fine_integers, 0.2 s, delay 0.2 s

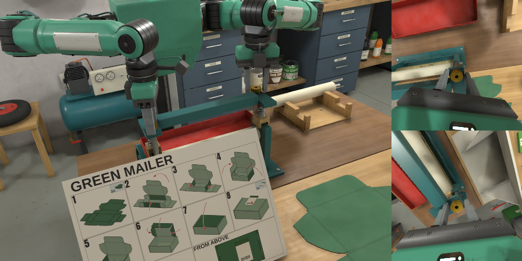R 687 -198 1042, 1 0 -100, 94 -34 1, 38. L 623 128 1041, 0 0 -100, 33 94 0, 38. Base. Camera 1369 -317 1420, -82 28 -51, 36 93 -8
68735,-19806,104155,25653,18055,69,3824,62285,12770,104131,-5305,-30946,0,3824,0,0,0

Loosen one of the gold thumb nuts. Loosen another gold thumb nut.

68655,-19824,104171,25685,18043,60,24,62222,12764,104139,-5381,-30984,-25,24,-1,22,1
